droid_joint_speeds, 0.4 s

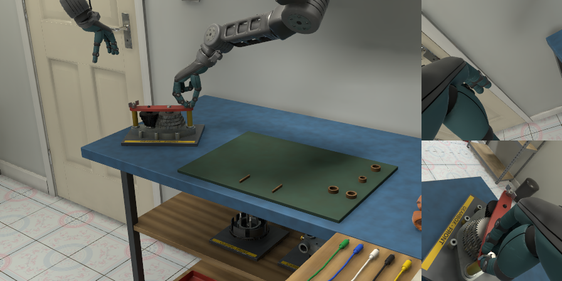R joints 41 18 -94 90 71 -47 -53, 257 86 917, 0 -1 -100, -47 88 -1, 7, tips 16 36 124, 23 54 123, 7 61 125, -10 40 62. L joints -10 104 -56 120 -26 -29 130, 300 490 1012, 1 0 -100, -99 -17 -1, 96, tips 15 12 123, 21 -106 124, 4 -106 125, -13 -107 122. Torso joints 603. Base. Camera -1010 -1001 1473, 72 58 -38, 61 -79 -5

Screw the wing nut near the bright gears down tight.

[-0.23, 0.14, 0.12, 0.22, -0.78, 0.18, 1.02, 1.00, -0.001, -0.020, 0.006, 0.003, 0.010, 0.003, -0.001, 0.011, 0.005, 0.000, 0.001, -0.007, 0.00, 0.00, 0.00, 0.00, 0.00, 0.00, 0.00, 0.00, 0.000, 0.000, 0.000, 0.000, 0.000, 0.000, 0.000, 0.000, 0.000, 0.000, 0.000, 0.000, 0.000, 0.000, 0.000, 0.000]
